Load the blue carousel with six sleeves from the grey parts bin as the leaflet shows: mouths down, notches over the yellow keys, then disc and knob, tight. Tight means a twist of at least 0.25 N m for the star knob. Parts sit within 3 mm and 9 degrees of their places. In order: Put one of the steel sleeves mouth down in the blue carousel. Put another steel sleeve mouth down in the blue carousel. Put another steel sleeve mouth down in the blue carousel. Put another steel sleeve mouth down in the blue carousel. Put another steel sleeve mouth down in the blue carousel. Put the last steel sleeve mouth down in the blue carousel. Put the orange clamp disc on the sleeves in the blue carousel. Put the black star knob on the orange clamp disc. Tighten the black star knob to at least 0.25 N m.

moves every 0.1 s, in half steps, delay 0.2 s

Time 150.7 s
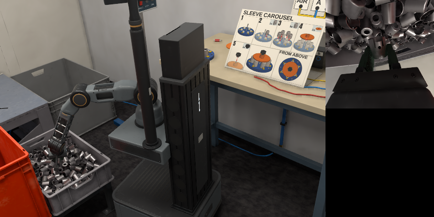C530 R317786625469581549407486465033e382677601

R508442525503506501500
R516434541504510498500
R521426559506514498500
R528420571506518499500
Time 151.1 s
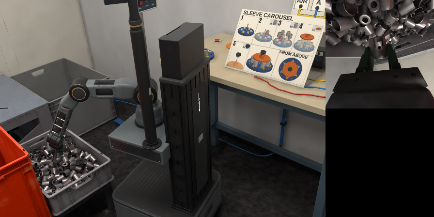C530 R318778626469580551407485467033e383667602

R537416582508522499500
R546418587510524498500
R551418589510526498500
R555420587508526499500
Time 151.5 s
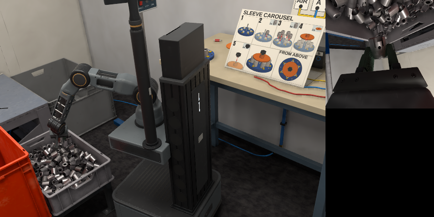C530 R325758642477578558403487479033e387652609

R561420587508526499500
R569422584510528498500
R573426579510528498500
R577428578508528499500
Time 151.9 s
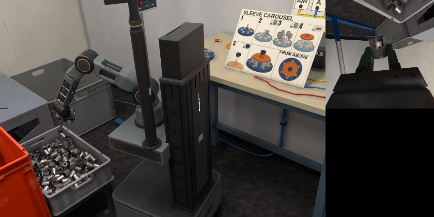C530 R338740662490574566401489497033e396638617

R583428576508528499500
R589430571509528496500
R591432565509530496500
R596434561507530497500
